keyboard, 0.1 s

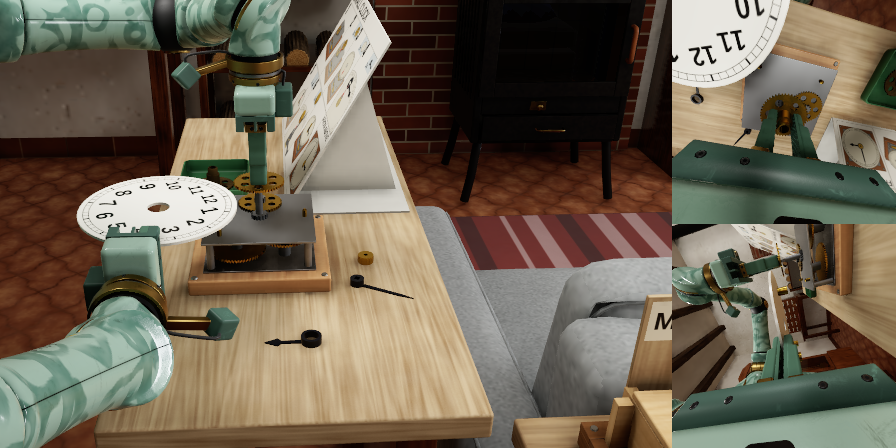R -194 390 720, -8 -1 100, -1 100 1, 3. L -96 392 916, 0 100 0, -7 0 100, 20. Base. Camera 1304, 1 46 89, 100 -1 0

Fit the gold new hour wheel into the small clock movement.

R> x3 L> f2 x20
